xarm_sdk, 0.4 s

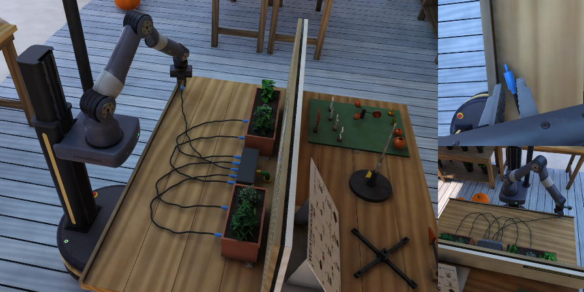R 263 516 39, -6 24 -97, 97 23 -1, 19. Base. Camera 781 -1210 1222, -13 73 -67, 98 20 3
arm.set_servo_cartesian([263.3, 515.6, 39.4, -179.7, -14.5, 102.9])
arm.set_gripper_position(149)
base.move(0.0, 0.0, 0.0)

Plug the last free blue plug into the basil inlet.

arm.set_servo_cartesian([266.3, 517.5, 20.4, -179.7, -14.5, 103.3])
base.move(0.1, 0.0, 0.0)
